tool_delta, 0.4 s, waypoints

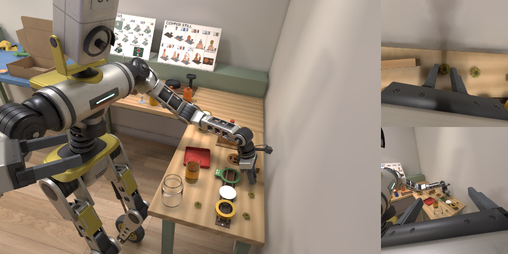R -218 320 356, 81 7 59, 58 -23 -78, 110. L 328 716 688, 37 91 -17, -41 0 -91, 30. Base. Camera 735, 5 57 82, 100 -9 0

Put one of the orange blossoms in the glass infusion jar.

L502502492500500501495 B500500500
